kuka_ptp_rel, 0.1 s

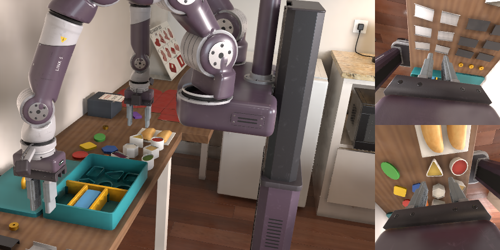R joints 8 39 38 103 -27 -1 -75, 351 -229 97, -1 0 -100, -100 -5 1, 52. L joints 38 34 39 85 -1 21 -128, 360 424 147, -1 0 -100, 100 -1 -1, 24. Torso joints 825. Base. Camera -76 1163 669, 16 -92 -37, -98 -20 6

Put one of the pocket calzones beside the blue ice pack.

R: PTP_REL {A1 4.98, A2 4.67, A3 -6.76, A4 2.11, A5 -2.39, A6 -0.04, A7 -2.59}
